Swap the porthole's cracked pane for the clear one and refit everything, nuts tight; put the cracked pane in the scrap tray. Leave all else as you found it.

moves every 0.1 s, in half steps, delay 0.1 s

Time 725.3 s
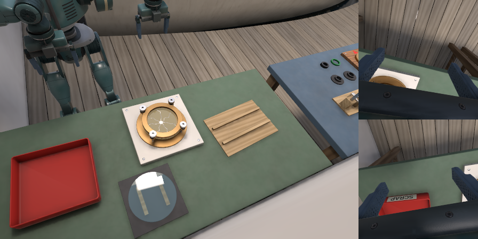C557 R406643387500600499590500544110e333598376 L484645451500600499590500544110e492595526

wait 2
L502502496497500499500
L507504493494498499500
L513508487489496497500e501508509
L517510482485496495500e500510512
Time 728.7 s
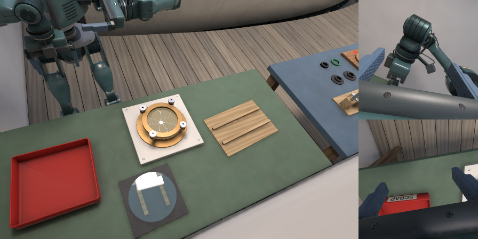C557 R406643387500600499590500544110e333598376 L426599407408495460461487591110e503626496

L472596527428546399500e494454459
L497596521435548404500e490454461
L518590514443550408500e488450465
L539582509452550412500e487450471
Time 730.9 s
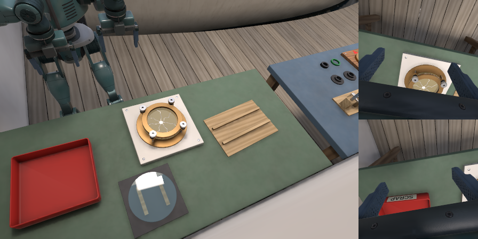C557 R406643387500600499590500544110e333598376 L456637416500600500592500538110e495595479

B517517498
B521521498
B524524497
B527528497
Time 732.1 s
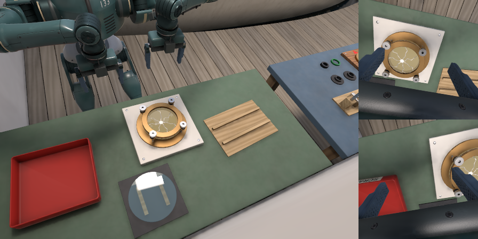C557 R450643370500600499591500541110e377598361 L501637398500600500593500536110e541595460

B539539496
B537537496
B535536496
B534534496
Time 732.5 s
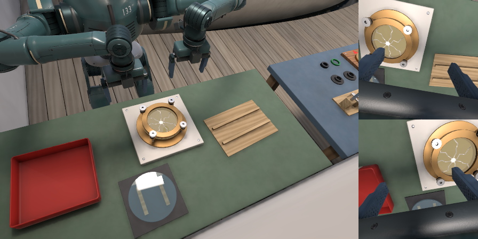C557 R471643361500600499592500540110e397598354 L521637389500600500594500535110e562595451

B531531497
B528527497
B524524497
B520520498
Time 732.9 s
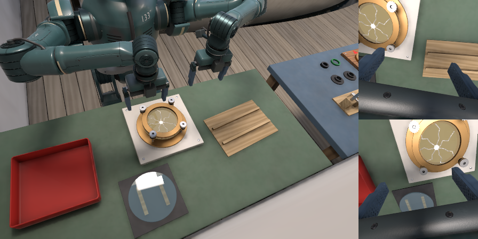C557 R487643354500600499592500539110e413598347 L538637381500600500594500534110e580595443

B516516498
B511512499
B507508499
hold
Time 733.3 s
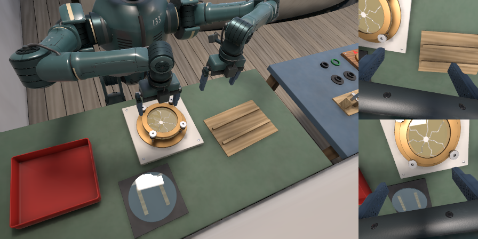C557 R496643350500600499592500539110e422598344 L547637377500600500594500533110e589595438

hold
hold
hold
hold
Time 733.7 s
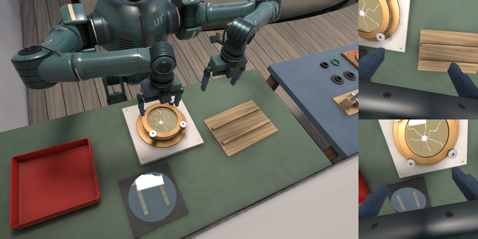C557 R497643350500600499592500539110e423598344 L548637377500600500594500533110e590595438

R495498503500516500460 L496500498500500500460
R488496507500538500460 L491500494500500500460
R480494513500568500460 L484500489500500500460
R476492518500590500460 L478500488500500500460
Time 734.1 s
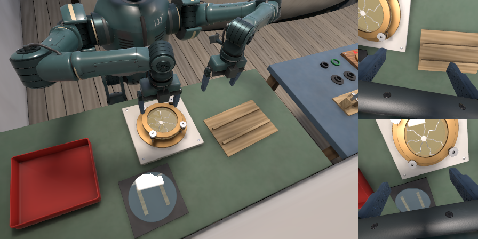C557 R496642351500600499596500527098e422597344 L547637377500600500594500533100e589595437

R472490520501604502460e472470512 L474500485500500500460
R469490522501608502461e470466516 L475500483500500500460
R469490522500612500500e468466517 L475500483500500500468
R468492520498610501500e468468517 L476500484
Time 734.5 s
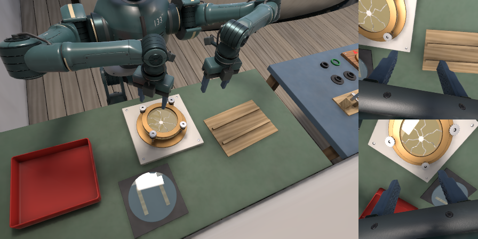C557 R490640355500600500591500459062e416591346 L542637373500600500594500533064e587594433

R469490519500610500500e469468519 L473500484
R470490521501610502500e470468521 L473500484
R470490521501612502500e471466525 L474500485
R469490522500612500500e470466528 L476500484
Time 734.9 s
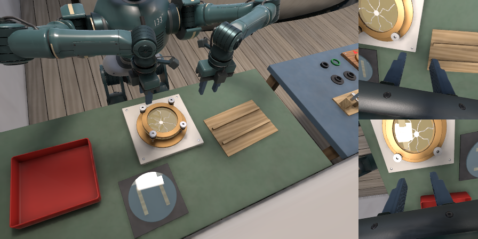C557 R484639359500600500536500407041e410585350 L537637370500600500594500533041e584592428

R469490522498610501500e469466529 L476500484
R469490522498610501500e470466531 L475500483
R470492521500612500500e470466535 L475502483
R470490521500612500500e469466538 L476502484
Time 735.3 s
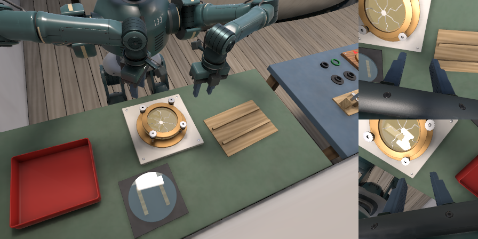C557 R477637364500600500459500409041e403578356 L532637367500600500594500533041e581591423

R469490519500610500500e470468540 L474500485
R469490522499610503500e473468543 L476500484
R472492522499612503500e476466545 L475500483
R478494521498612501500e480476536 L476500484
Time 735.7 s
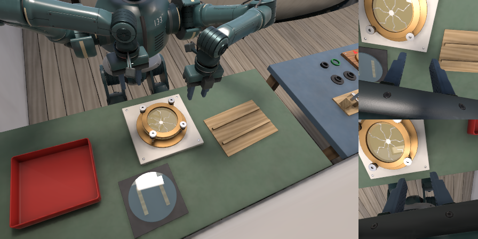C557 R471635368500600500406500465041e397571365 L527637363500600500594500533041e577590419

R495498519500612500500e497484521 L481500488
R513504518500610500500e517488508 L489500493
R530508519498610501500e538474516 L495500496
R540510520498610501500e551462532
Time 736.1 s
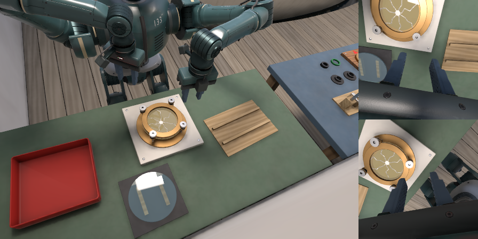C557 R470634372500600500409500542041e396567370 L523637361500600500594500533041e574589416

R542510519500608500500e556456545
R539510518500602500500
R530508514500582500500
R520506509500554500500
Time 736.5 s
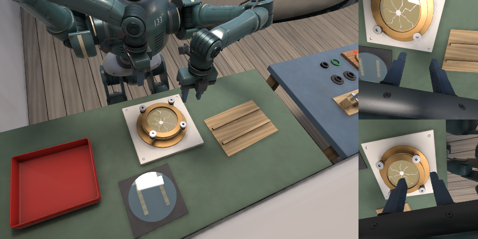C557 R478636376500600500464500593041e407558378 L523637361500600500594500533041e574589415

R509504504500528500500
hold
hold
hold
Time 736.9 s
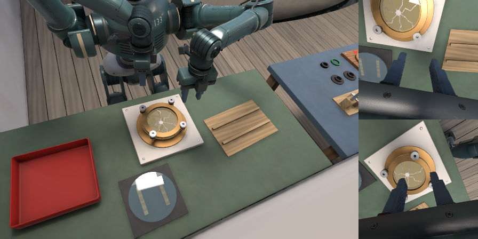C557 R481637377500600500490500599041e411556382 L523637361500600500594500533041e574589415

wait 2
R500508500e499510498 L502508499e501508502
R500520500e499522498 L500522500e501520502
R500536500e500536500 L500536500e500536500
R500548500e502544499 L500548500e502546499
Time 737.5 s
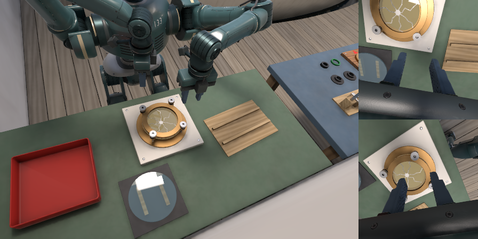C557 R481639377500600500489500599041e411558382 L523639361500600500594500533041e574591416

R500556500e503546498 L500554500e502550499
R500550500e502544499 L500550500e502546499
R500546500e500542500 L500546500e500544500
R500542500e498542501 L500544500e500542500
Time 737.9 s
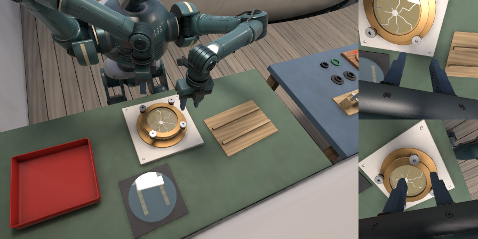C557 R481650377500600500489500599041e412567381 L523649361500600500594500533041e574601415

R500540500e498542501 L500542500e500542500
R500540500e498542501 L500540500e500542500
R500542500e500542500 L500540500e500542500
R500542500e500542500 L500542500e500542500
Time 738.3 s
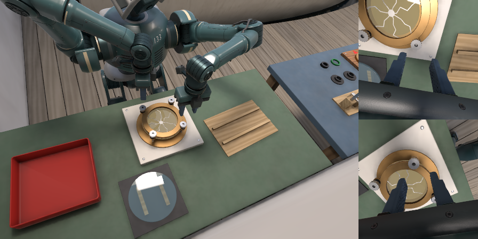C557 R481658377500600500489500599041e411576381 L523658361500600500594500533041e574610415

R502536499e498542501 L500536500e498540501
R500524500e495540503 L500526500e497534502
R500512500
hold
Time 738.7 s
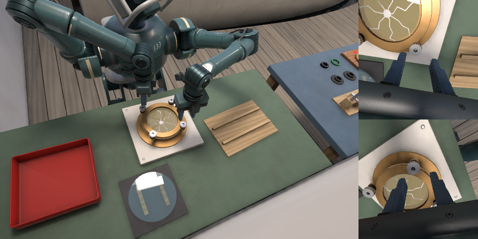C557 R481666377500600500489500599041e411584382 L523666361500600500594500533041e574618416

hold
hold
hold
R499510498 L500512500
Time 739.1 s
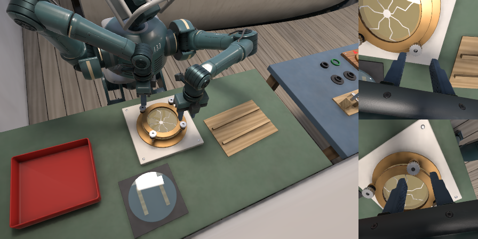C557 R481666377500600500489500599041e411585382 L523666361500600500594500533041e574618416

R498522497 L497524499
R496540490 L496542498502500499500
R497550488 L495554496
R498550489 L495554496
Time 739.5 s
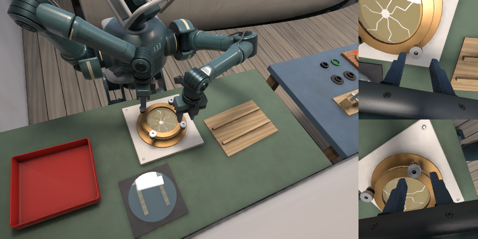C557 R480670376500600500489500599041e412586380 L522670360500600500594500533041e574620415

R499542494 L498544497
R499528498e513500499 L499530498
R499516498e508498502 L500518500
R500506500e504498502
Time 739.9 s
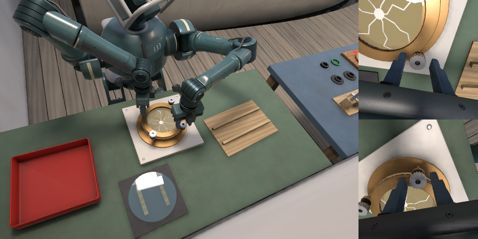C557 R480679375500600500489500599041e416587378 L522680360501600501594499533041e575624413

hold
hold
hold
R500500500502500499460 L500498500500500500460
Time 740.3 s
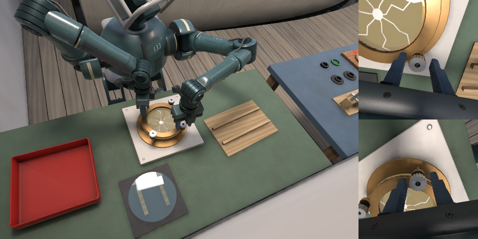C557 R480680375500600500489500599041e416586378 L522680360501600501594499533041e575624413

L499498498
hold
R500500500500496500500 L500500500501496497500
R500500500500474500500 L500500500500474500500
